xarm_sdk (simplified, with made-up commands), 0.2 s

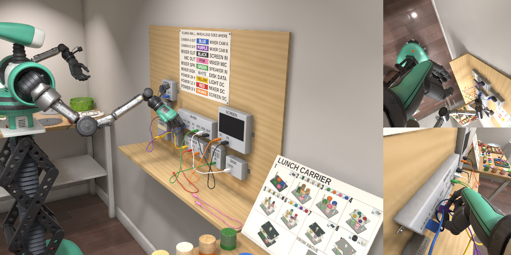R 634 -441 215, 55 4 -84, 5 -100 -2, 7, tips 16 31 107, 18 62 110, 6 45 63, -10 43 56, -22 42 51. L 406 253 408, 35 -91 -21, -10 -25 96, 20, tips 15 -29 124, 21 -64 125, 4 -65 125, -12 -65 122, -28 -67 109. Base. Camera -285 -2025 737, 51 82 -28, 85 -53 1
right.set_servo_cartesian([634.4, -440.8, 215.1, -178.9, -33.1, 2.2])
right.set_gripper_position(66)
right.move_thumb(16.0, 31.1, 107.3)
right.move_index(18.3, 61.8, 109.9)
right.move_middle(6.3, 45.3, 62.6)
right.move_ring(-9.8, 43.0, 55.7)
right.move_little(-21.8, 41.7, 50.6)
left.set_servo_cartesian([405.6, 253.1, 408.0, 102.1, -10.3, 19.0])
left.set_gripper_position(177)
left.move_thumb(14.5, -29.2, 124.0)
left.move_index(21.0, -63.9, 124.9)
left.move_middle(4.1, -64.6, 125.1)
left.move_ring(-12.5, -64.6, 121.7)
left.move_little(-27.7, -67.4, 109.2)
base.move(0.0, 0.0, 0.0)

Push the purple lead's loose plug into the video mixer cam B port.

right.set_servo_cartesian([636.7, -438.6, 214.5, -178.9, -33.0, 2.2])
right.set_gripper_position(0)
right.move_thumb(20.6, 55.9, 91.1)
right.move_index(23.4, 36.4, 90.6)
right.move_middle(6.3, 45.3, 62.7)
right.move_ring(-9.9, 43.7, 54.9)
right.move_little(-21.6, 42.3, 49.9)
left.set_servo_cartesian([406.2, 253.2, 407.8, 102.1, -10.2, 19.0])
left.set_gripper_position(180)
left.move_thumb(14.6, -29.0, 124.0)
left.move_index(21.0, -64.0, 124.9)
left.move_little(-27.6, -67.2, 109.2)
base.move(-0.1, 0.1, 0.0)
